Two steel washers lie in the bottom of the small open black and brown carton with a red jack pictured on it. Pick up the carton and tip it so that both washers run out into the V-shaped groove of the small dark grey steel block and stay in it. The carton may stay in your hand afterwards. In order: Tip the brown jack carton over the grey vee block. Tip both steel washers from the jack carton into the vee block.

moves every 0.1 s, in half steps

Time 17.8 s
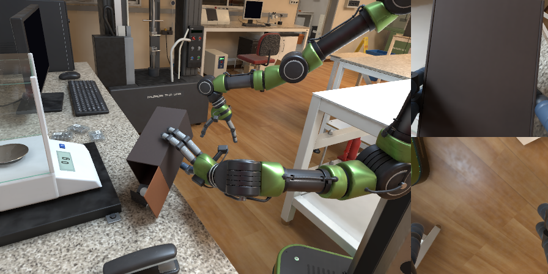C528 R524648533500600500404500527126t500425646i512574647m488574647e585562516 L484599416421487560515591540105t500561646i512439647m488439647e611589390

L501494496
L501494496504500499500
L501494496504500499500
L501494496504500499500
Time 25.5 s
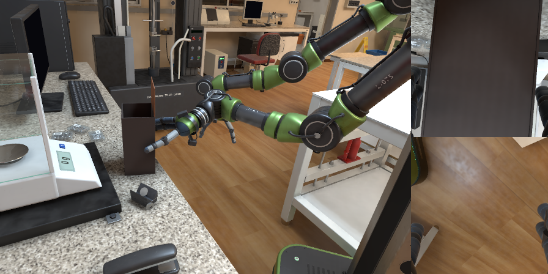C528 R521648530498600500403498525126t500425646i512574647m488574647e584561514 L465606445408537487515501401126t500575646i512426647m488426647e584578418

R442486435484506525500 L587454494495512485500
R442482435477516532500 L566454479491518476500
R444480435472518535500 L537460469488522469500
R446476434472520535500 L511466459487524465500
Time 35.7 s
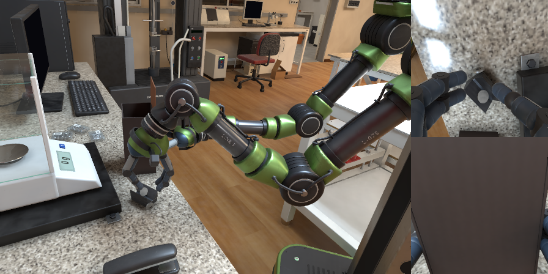C528 R461608444403500477477500597105t500439646i512561647m488561647e597603489 L473611392500600500403500476029t500523645i512477646m488477646e563601393

R506460511515500505500
R508440518527502510500
R512432523534504511500
R513438525541504511500
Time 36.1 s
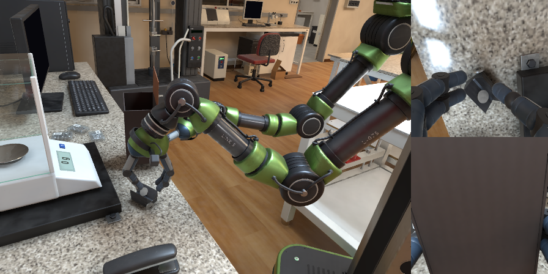C528 R462599447403499477478484596105t500439646i512561647m488561647e598604490 L473611392500600500403500476029t500523645i512477646m488477646e563601393

R515450528545506511500
R512466529545506509500
R512480529545508509500
R510490531545508507500
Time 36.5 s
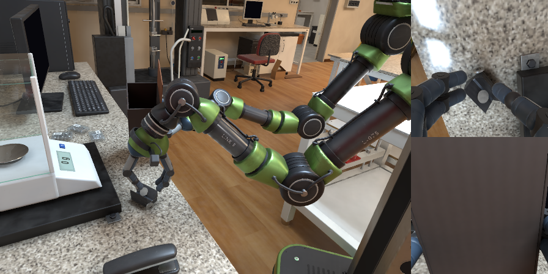C528 R464594451402499480483459589105t500439646i512561647m488561647e600605490 L473611392500600500403500476029t500523645i512477646m488477646e563601393

R510496533546508505500
R509500537546508505500
R507504536546506505500
R507508536546506505500
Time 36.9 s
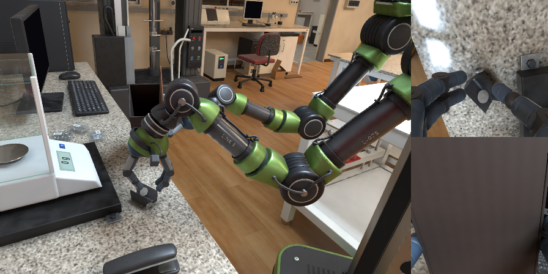C528 R465595457401500484487436576105t500439646i512561647m488561647e601605491 L473611392500600500403500476029t500523645i512477646m488477646e563601393

R505508534546504505500
R506508532546504505500
R506508528545502507500
R505510524545500507500
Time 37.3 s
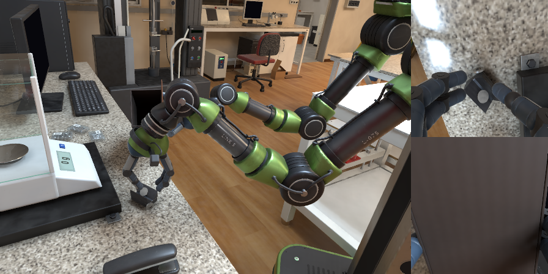C528 R465596462401501486491418557105t500439646i512561647m488561647e601606491 L473611392500600500403500476029t500523645i512477646m488477646e563601393

R507512518545496507500
R504512511543492507500
R505514505543490507500
R502516500543486507500
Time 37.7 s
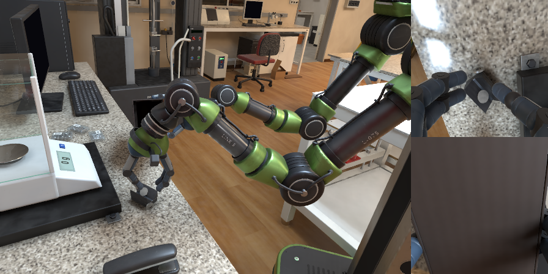C528 R466599464402501481493406534105t500439646i512561647m488561647e602606491 L473611392500600500403500476029t500523645i512477646m488477646e563601393

R501516496542484507500
R500514498533484507500
R500510500525486505500
R502506500516490503500
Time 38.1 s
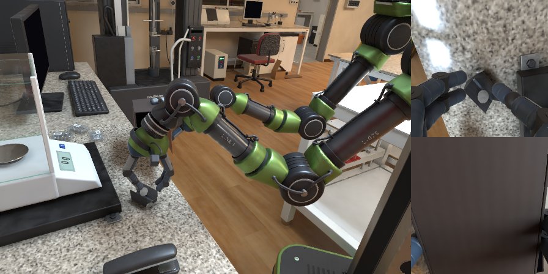C528 R466601463404501473494401515105t500439646i512561647m488561647e601606491 L473611392500600500403500476029t500523645i512477646m488477646e563601393

hold
hold
hold
hold
L504516501
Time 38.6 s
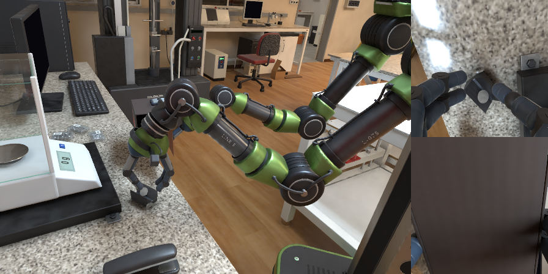C528 R466602463404502471494401513105t500439646i512561647m488561647e601606491 L473611392500600500403500476029t500523645i512477646m488477646e563601393

L504534501
L506554501
L504560501
L504560503
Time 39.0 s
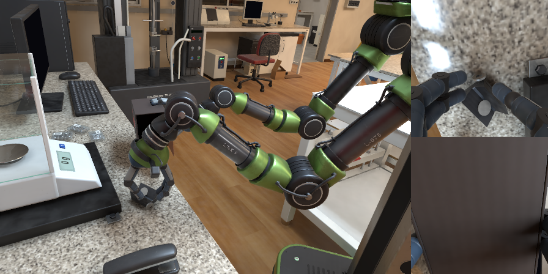C528 R466602463404502471494401513105t500439646i512561647m488561647e601606491 L473620392500600500403500476029t500524645i512477646m488477646e566603393

L502554502
L502542502500500500500
L502532500
hold
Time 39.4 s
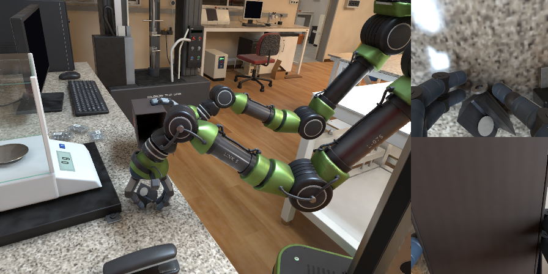C528 R466602463404502471494401513105t500439646i512561647m488561647e601606491 L473627392500600500403500476029t500524645i512477646m488477646e569605393

L502506500
hold
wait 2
Lt500496500i500504500m500504500
hold
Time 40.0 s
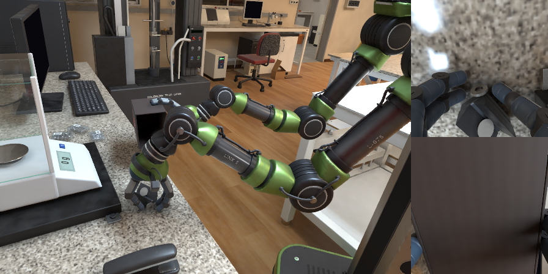C528 R466602463404502471494401513105t500439646i512561647m488561647e601606491 L473627392500600500403500476028t500523645i512478646m488478646e570605393

Lt500496500i500504500m500504500
Lt500496500i500504500m500504500
Lt500496500i500504500m500504500
Lt500496500i500504500m500504500
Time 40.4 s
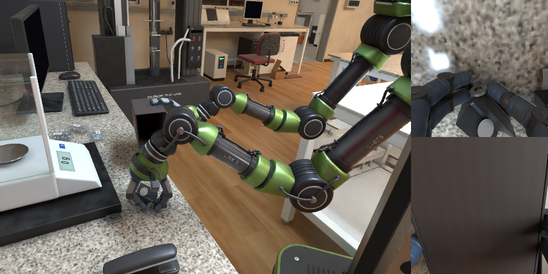C528 R466602463404502471494401513105t500439646i512561647m488561647e601606491 L473627392500600500403500476018t500518645i512483646m488483646e570605393

Lt500498500i500504500m500501500
Lt500501500i500504500m500499500
Li500504501
Li500504501
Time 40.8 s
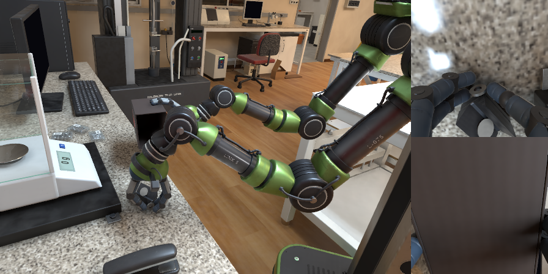C528 R466602463404502471494401513105t500439646i512561647m488561647e601606491 L473627392500600500403500476016t500518646i512488647m488482647e570605393

Li500505500
Li500506500
Lt500499500i500501500m500501500
Lt500496499i500502499m500504499
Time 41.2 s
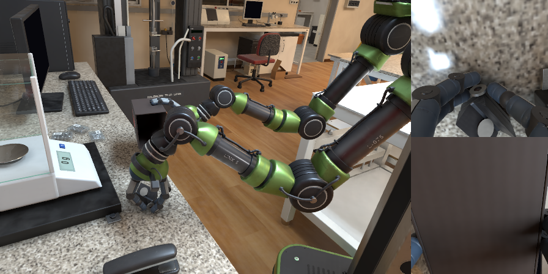C528 R466602463404502471494401513105t500439646i512561647m488561647e601606491 L473627392500600500403500476013t500518645i512493647m488482647e570605393

Lt500497500i500503500m500504500
Lt500499500i500501500m500501500
Lt500497499i500503499m500503499
Lt500495498i500503498m500504498
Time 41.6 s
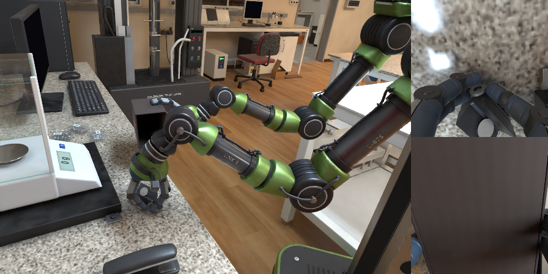C528 R466602463404502471494401513105t500439646i512561647m488561647e601606491 L473627392500600500403500476010t500516645i512495647m488483647e570605393

Lt500494498i500504498m500506498
hold
L502496500t500499500i500501500m500502500
L504490501
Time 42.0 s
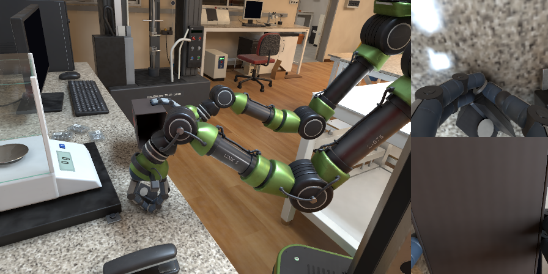C528 R466602463404502471494401513105t500439646i512561647m488561647e601606491 L473627392500600500403500476002t500512644i512497645m488488645e570605393

L504484501
L504478503
L502480502
hold
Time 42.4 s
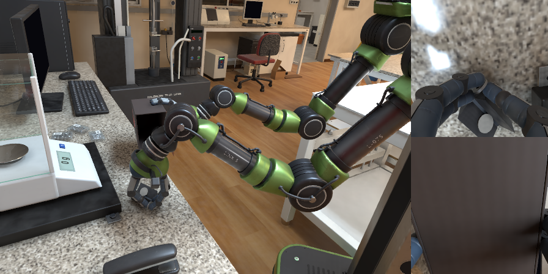C528 R466602463404502471494401513105t500439646i512561647m488561647e601606491 L473625392500600500403500476003t500512644i512497645m488488646e569604393

L502492500
hold
hold
hold
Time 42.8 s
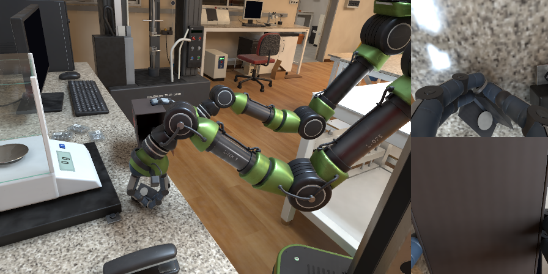C528 R466602463404502471494401513105t500439646i512561647m488561647e601606491 L473624392500600500403500476003t500512644i512497645m488488646e569604393

L504488501
L504476499
L504458499500498500500
L505448503502496498500
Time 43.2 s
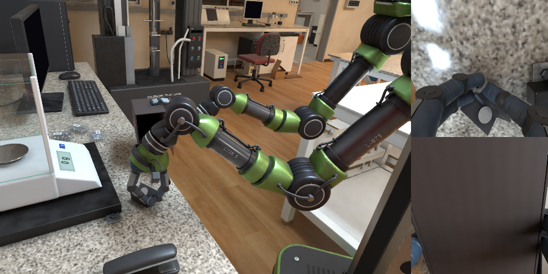C528 R466602463404502471494401513105t500439646i512561647m488561647e601606491 L473620391500600500403500475003t500512644i512497645m488488646e568604393

L503444515509488494500
L502446529517480487500
L500458541524474485500
L498468547526470483500
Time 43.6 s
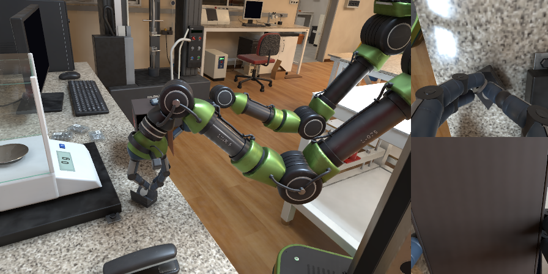C528 R466602463404502471494401513105t500439646i512561647m488561647e601606491 L473613396506599510407509465003t500512644i512497645m488488646e562599394

L496478550528468481500
L493482552528466481500
L491486553529468479500
L489488553529468479500
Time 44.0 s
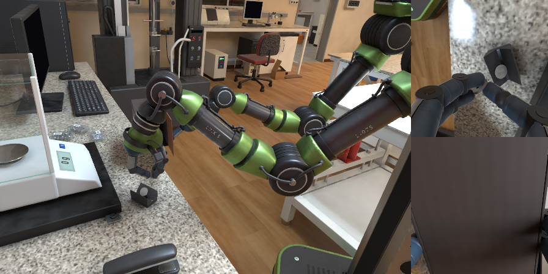C528 R466602463404502471494401513105t500439646i512561647m488561647e601606491 L472610405513595528416526452003t500512644i512497645m488488646e556594394

L489488551529468479500
L489486551529468479500
L488484549527470479500
L490484549527470479500
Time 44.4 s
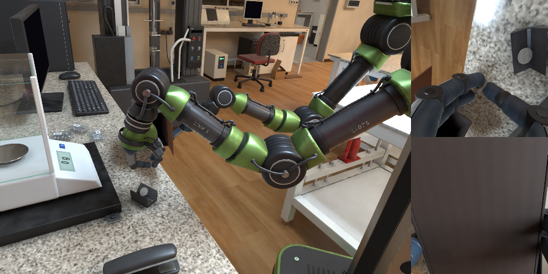C528 R466602463404502471494401513105t500439646i512561647m488561647e601606491 L470608413518587545430544443003t500512644i512497645m488488646e551589395

L490484549527470479500
L492484549527468477500
L492482549527468477500
L493482552525468477500
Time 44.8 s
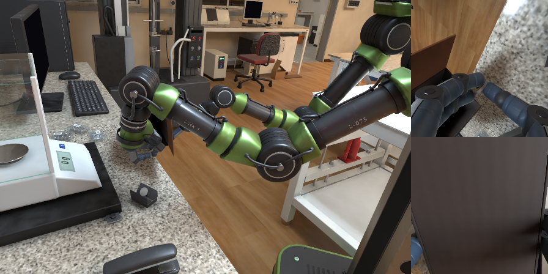C528 R466602463404502471494401513105t500439646i512561647m488561647e601606491 L468606422519577561447560440003t500512644i512497645m488488646e547585395

L493480552525468477500
L493480552523470476500
L495482542521474480500
L497486534516480483500
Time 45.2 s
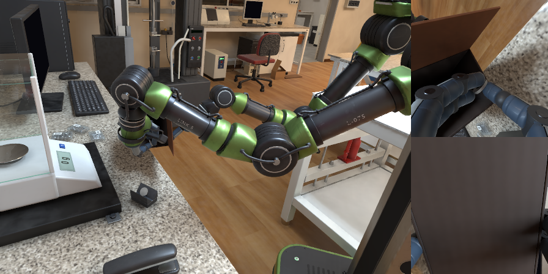C528 R466602463404502471494401513105t500439646i512561647m488561647e601606491 L466602430517566573466574442003t500512644i512497645m488488646e545582395

L500492520510488490500
hold
hold
hold
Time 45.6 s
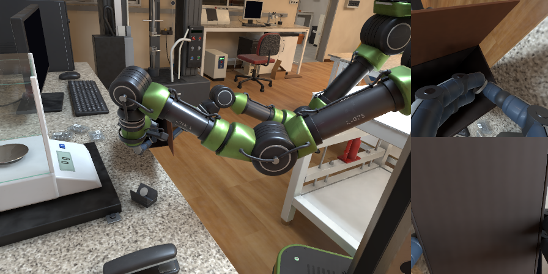C528 R466602463404502471494401513105t500439646i512561647m488561647e601606491 L466602432516563576471577443003t500512644i512497645m488488646e544581395

L503502517502500500500
L502508531
L501514543502500500500
R502498502 L501514543
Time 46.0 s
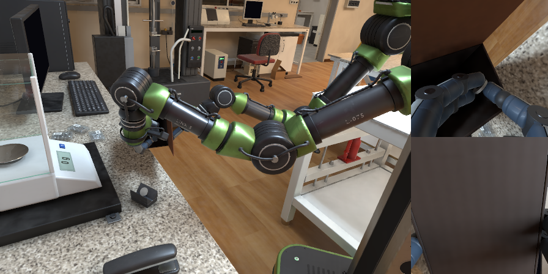C528 R466602463404502471494401513105t500439646i512561647m488561647e601606491 L466604436516562577471577444003t500512644i512497645m488488646e544581397

L502512537
L504508529
L503504517
hold
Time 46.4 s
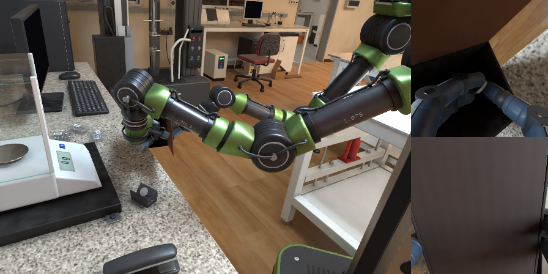C528 R465602463404502471494401513105t500439646i512561647m488561647e601606491 L466605441516562577471577444003t500512644i512497645m488488646e545582399

hold
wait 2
Lt500501500i500498500m500499500
Lt500503501i500492501m500498501
Lt500504501i500488501m500497501
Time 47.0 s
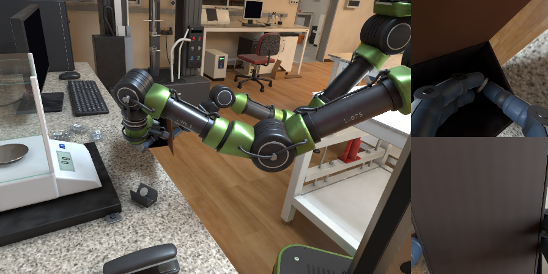C528 R465602463404502471494401513105t500439646i512561647m488561647e601606491 L466605441516562577471577444005t500513645i512495646m488487646e545582399

hold
hold
hold
hold
L504494493
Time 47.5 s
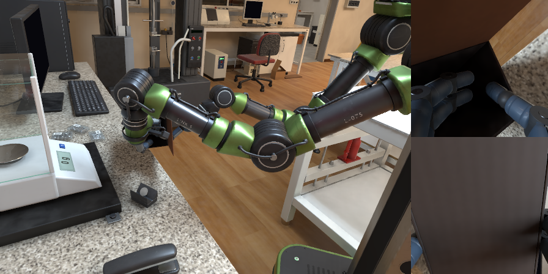C528 R465602463404502471494401513105t500439646i512561647m488561647e601606491 L466605441516562577471577444014t500516645i512485646m488485647e545582399

L504490480
L503486466
L502482453
L500480443505500503500
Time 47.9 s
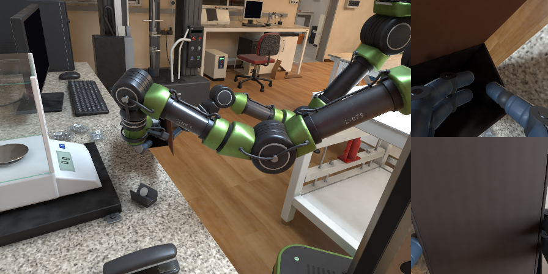C528 R465602463404502471494401513105t500439646i512561647m488561647e601606491 L466604436516562577471577444014t500516645i512485646m488485647e544582397

L499478436511500504500
L501482429521500506500
L501486427529500508500
L503492427535500509500
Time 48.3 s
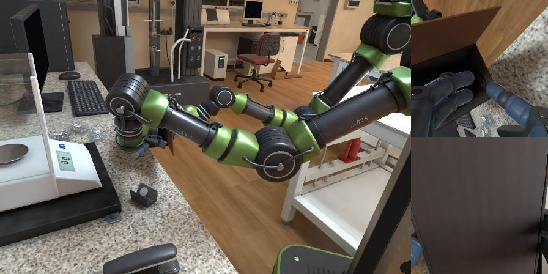C528 R465602463404502471494401513105t500439646i512561647m488561647e601606491 L465601425514555582468581451014t500516645i512485646m488485647e545583390

L503496435536500512500
L505500448534500511500
L508502463529500510500
L506500479519500506500
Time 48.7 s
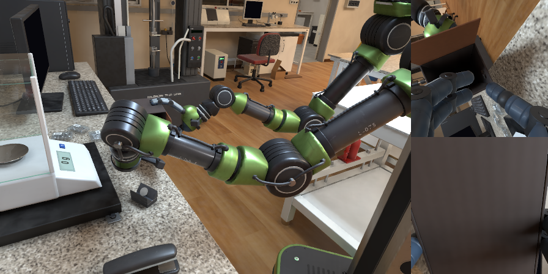C528 R465602463404502471494401513105t500439646i512561647m488561647e601606492 L465600416512539592463587468014t500516645i512485646m488485647e548586382

hold
hold
hold
hold
